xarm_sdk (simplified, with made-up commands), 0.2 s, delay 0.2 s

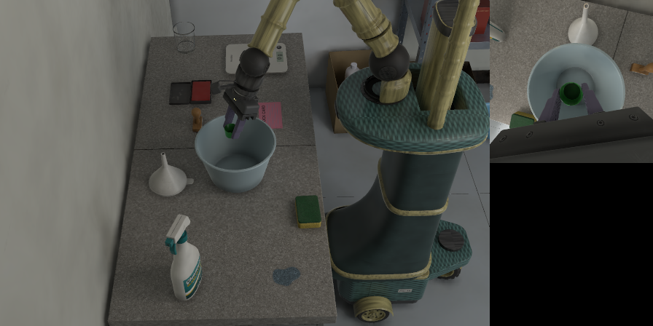R 517 168 194, 31 15 -94, 47 -89 1, 39. Camera 462 1409 1409, 1 -67 -74, -100 1 -3
arm.set_servo_cartesian([517.5, 167.8, 193.6, 179.6, -20.2, 27.9])
arm.set_gripper_position(302)

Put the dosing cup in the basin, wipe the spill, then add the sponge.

arm.set_servo_cartesian([527.5, 173.7, 148.0, 179.6, -20.1, 27.8])
arm.set_gripper_position(286)
